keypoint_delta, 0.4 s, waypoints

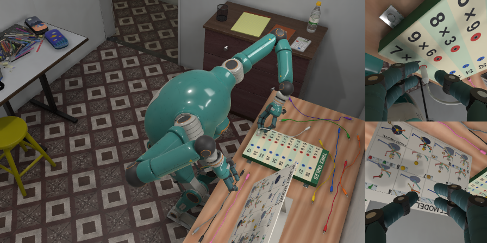R 194 1113 758, 50 86 -4, -1 5 100, 22, tips 0 -20 145, 12 19 147, -12 19 147. L 424 1367 1272, -41 82 -39, 39 -23 -89, 22, tips 0 21 145, 12 -18 147, -12 -19 146. Base. Camera 2193, 0 72 69, 100 0 0

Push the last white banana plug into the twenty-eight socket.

R500500500500500500500500500t500500500i500500500m500500500 L545460482571546563577533577t500500500i500500500m500500500
